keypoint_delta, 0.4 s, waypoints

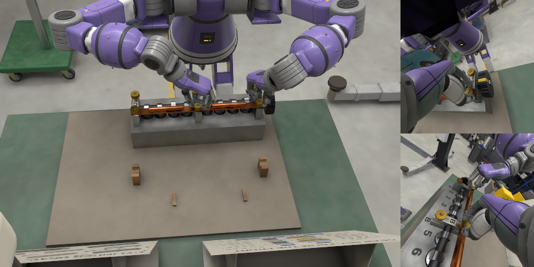R 2 845 839, 0 100 0, 100 0 -4, 16, tips 14 31 124, 25 62 125, 7 63 125, -10 40 61. L 188 843 857, 0 100 0, 48 0 -88, 16, tips 17 -30 124, 24 -61 125, 5 -61 125, -10 -40 61. Base. Camera 1001, 1 76 65, 100 -1 0

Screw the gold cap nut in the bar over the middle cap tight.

R500500501518499503484499492t505530487i496483493m499485493r500501497 L499500502486500511513500488t501467485i497514494m500513494r500500497 B500500500
